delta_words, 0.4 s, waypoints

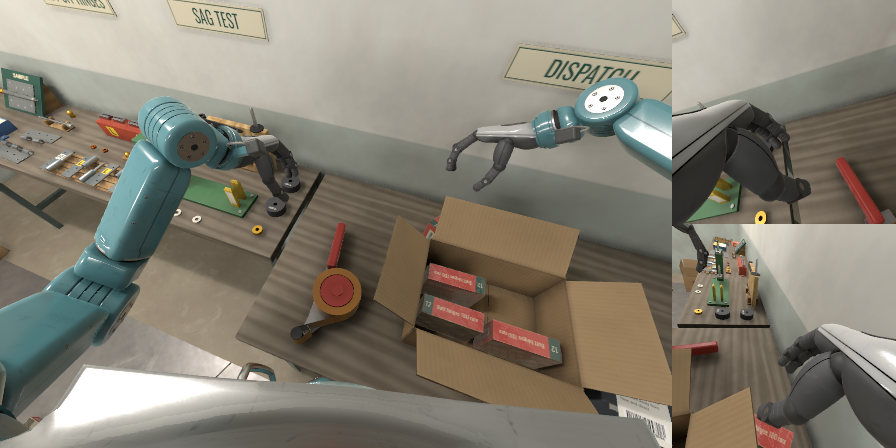R 277 390 408, -36 90 -24, -54 1 84, 56, tips 15 11 125, 21 82 125, 4 82 126. L -97 379 372, 39 92 -8, -11 -4 -99, 56, tips 15 -11 125, 21 -82 126, 4 -83 125. Base. Head 5 54. Camera 605, 0 81 58, 100 0 0

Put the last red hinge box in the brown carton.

R right 3 near 1 tipaway 0 close 1t500500500i500500500m500500500 L right 2 up 1 near 1 tipaway 0 open 1t500500500i500500500m500500500 B502513513
